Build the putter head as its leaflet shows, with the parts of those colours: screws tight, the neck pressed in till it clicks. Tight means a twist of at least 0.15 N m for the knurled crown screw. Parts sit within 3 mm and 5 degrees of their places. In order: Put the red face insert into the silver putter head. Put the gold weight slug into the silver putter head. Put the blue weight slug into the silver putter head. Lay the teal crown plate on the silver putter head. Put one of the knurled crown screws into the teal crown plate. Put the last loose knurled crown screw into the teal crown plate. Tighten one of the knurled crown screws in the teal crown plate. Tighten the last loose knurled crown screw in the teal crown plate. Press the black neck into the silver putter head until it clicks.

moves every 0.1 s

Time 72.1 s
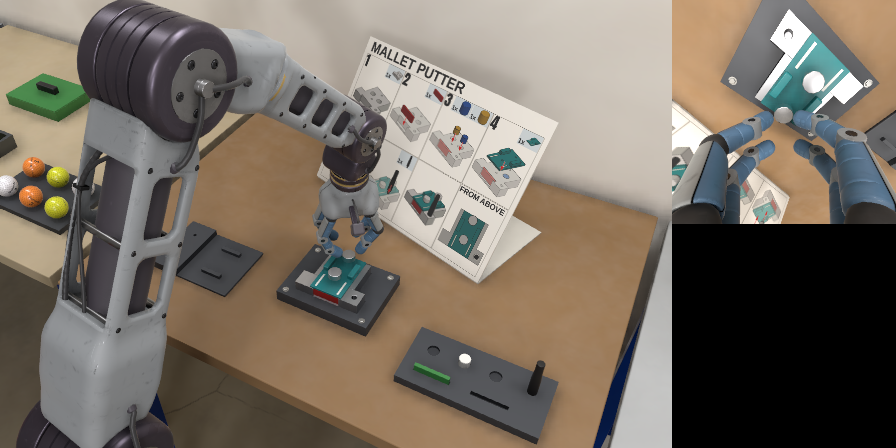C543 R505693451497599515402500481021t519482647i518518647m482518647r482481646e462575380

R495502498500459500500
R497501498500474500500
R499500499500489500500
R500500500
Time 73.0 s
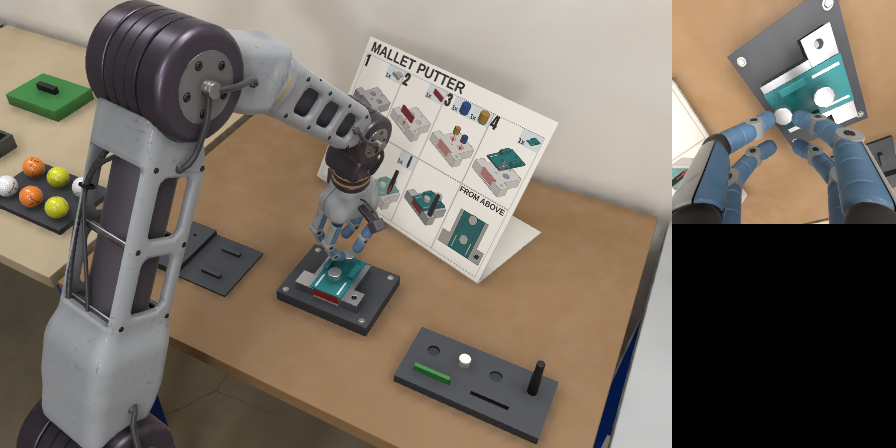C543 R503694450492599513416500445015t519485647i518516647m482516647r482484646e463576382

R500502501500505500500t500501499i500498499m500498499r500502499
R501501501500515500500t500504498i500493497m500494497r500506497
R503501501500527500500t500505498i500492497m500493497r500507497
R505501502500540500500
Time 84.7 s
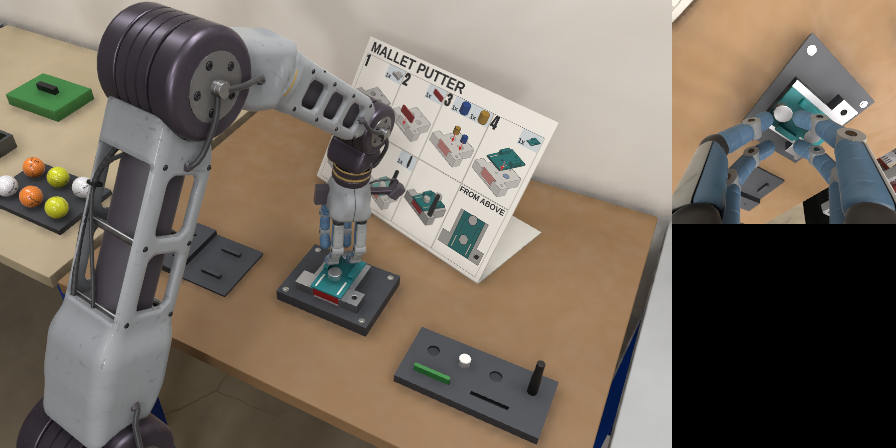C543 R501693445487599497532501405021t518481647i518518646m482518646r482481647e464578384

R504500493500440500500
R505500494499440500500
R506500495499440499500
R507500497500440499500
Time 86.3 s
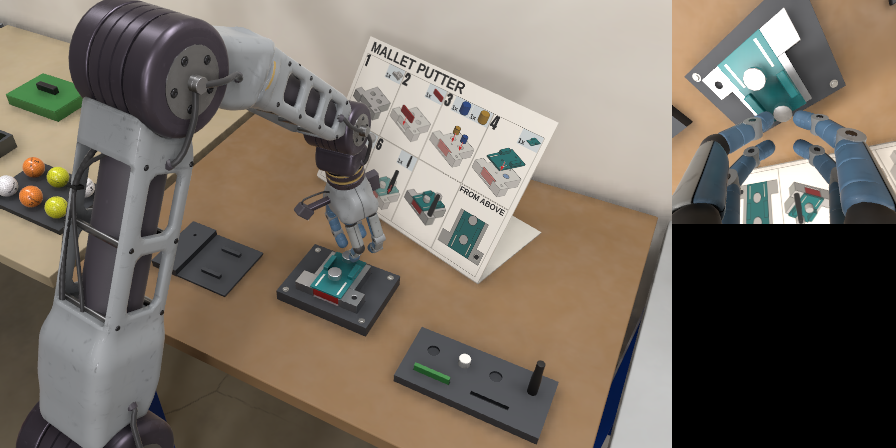C543 R509693449511599508444499583020t518482647i518518646m482518646r482481646e460575381

R495500504500447500500
R495501503500448500500
R495500503500448500500
R493500502500446499500
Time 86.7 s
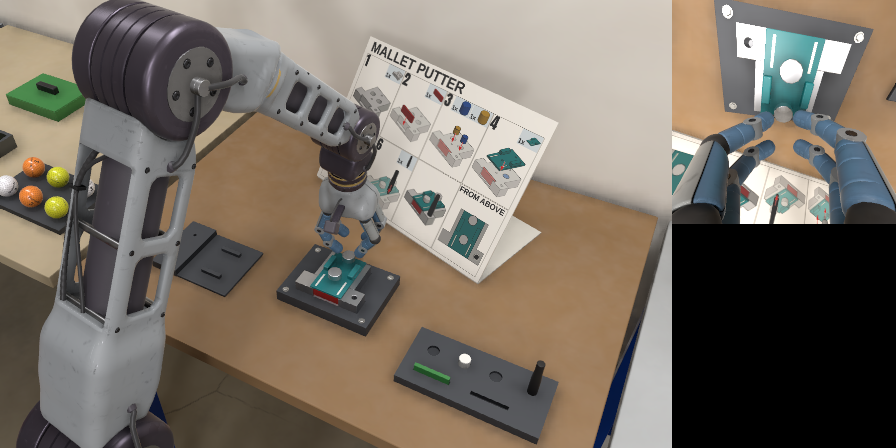C543 R506693451503599514402500522020t518482647i518518646m482518646r482481646e461575380

R493500500500446499500
R494501499499452500500
R496502499499461500500
R497501499500477500500
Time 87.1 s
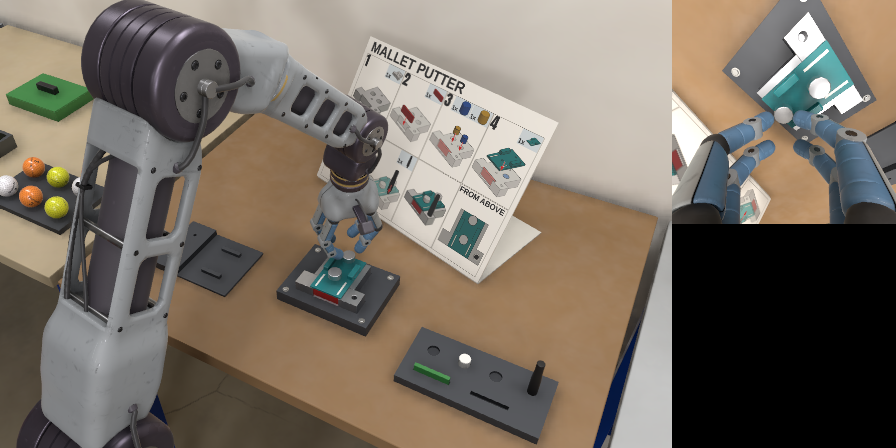C543 R504694451495599513408500460020t518482647i518518646m482518646r482481646e462576381

hold
R499500500500498500500
hold
R500500500
Rt500502500i500499500m500499500r500501500
R501502500500501500500t500505500i500496500m500495500r500505500
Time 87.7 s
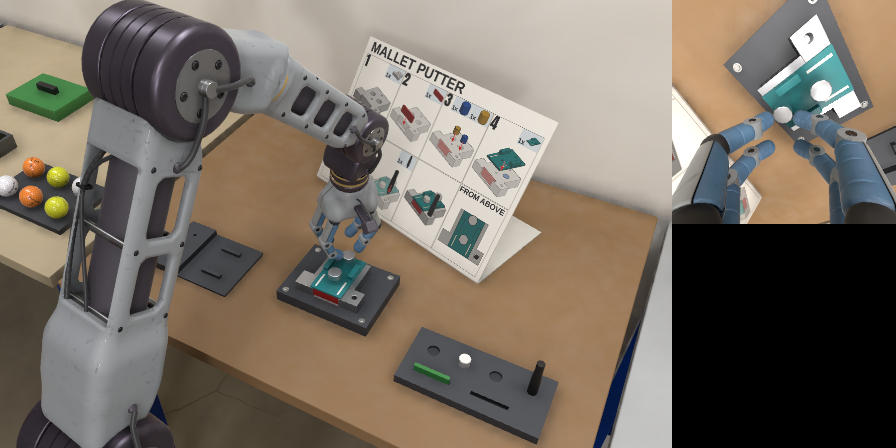C543 R504694451494599513410501457020t518482647i518518646m482518646r482481646e463576381

R500504500500502500500t500505500i500495500
R500504500500504500500t500505500m500495500r500505500
R500502500500506500500t500505500i500495500m500495500r500505500
R502501501500516500500t500506500i500501500m500495500r500505500
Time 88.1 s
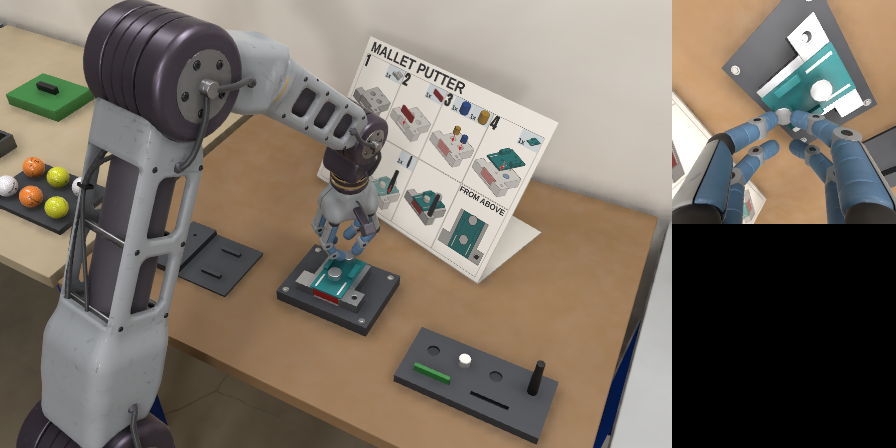C543 R504694451495599514408501462011t518487647i518514647m482513647r482487647e463576381

R503501501500528501500t501506499m500495500r500505500
R505502501501540501500t501507499m500495500r500505500
R506502499500549501500t501507499m500495500r500505500
R506503498500553500500t500501499i500498499m500499499r500501499
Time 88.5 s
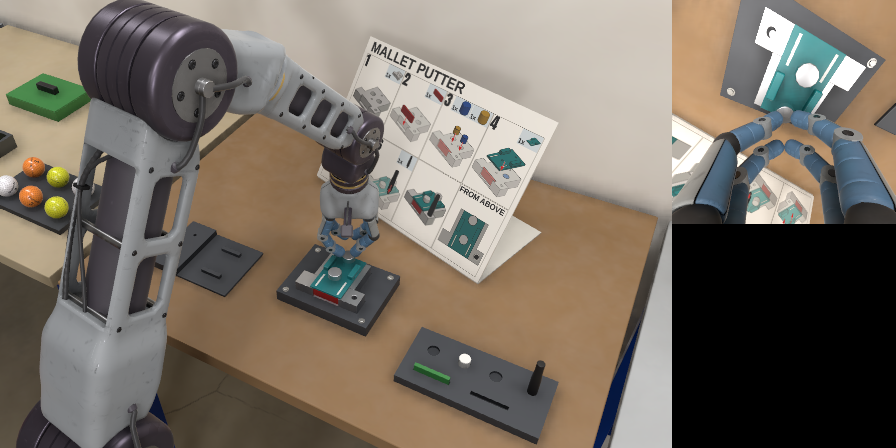C543 R506694451501599515400500503008t518492647i518515647m482508647r482492647e462575381

R505503497500554500500t500509495i500485494m500487493r500513493
R504503496501555501500t501517490i500474488m500477486r500523486
R504502495501555501500t501523487i500469483m500471481r500529481
R503502494500554501500m500472482r500528482
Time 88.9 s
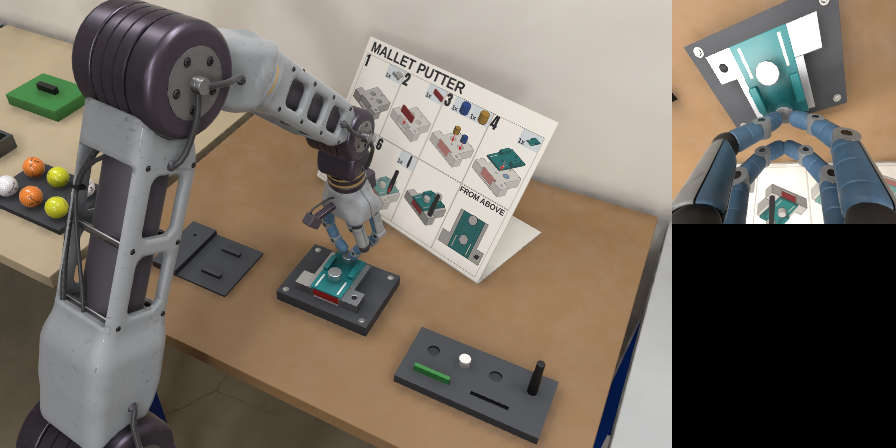C543 R509694449511599509438499578006t518491647i518513646m482505645r482495645e461575381

R502502494500555500500r500527483
R501502493500556500500m500473483
R499502493501559500500
R498502493501561500500
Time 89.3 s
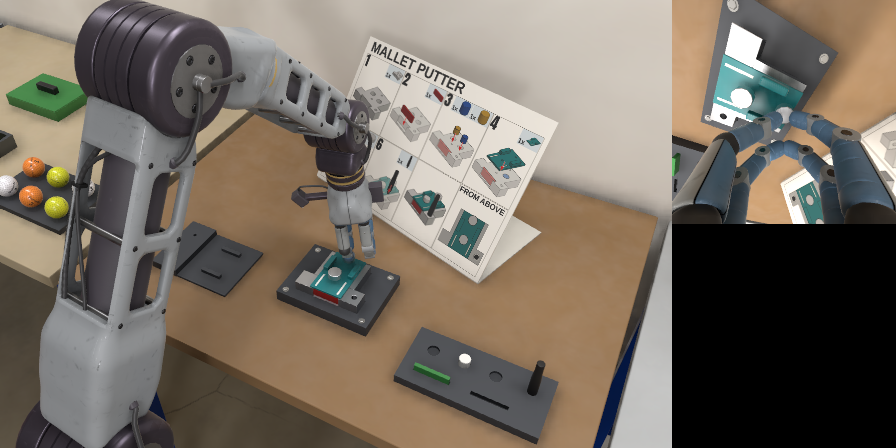C543 R510694446514599499513499599006t518492647i518513646m482505645r482495645e460576383

R496502493500562500500
R495502494500562501500
R494502495501563500500
R493502497501563500500
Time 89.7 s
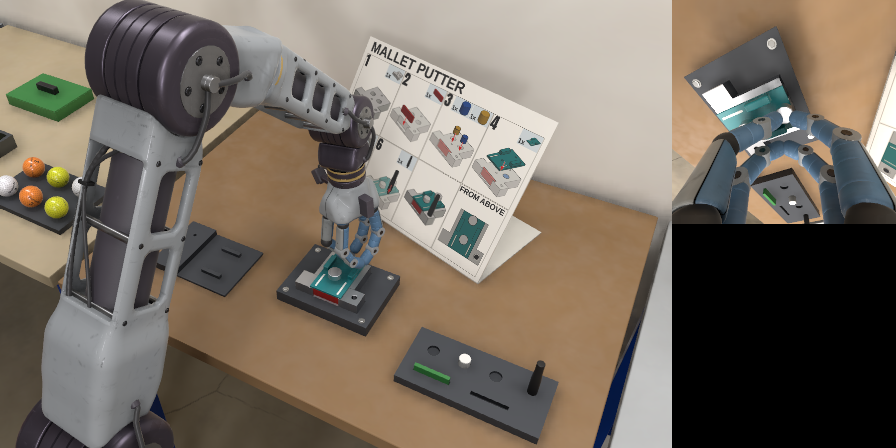C543 R508694443507599489585500553006t518492646i518514646m482505645r482495645e462577385

R493502498500562500500
R493502500500562500500
R492502501500563500500
R493502502500562501500
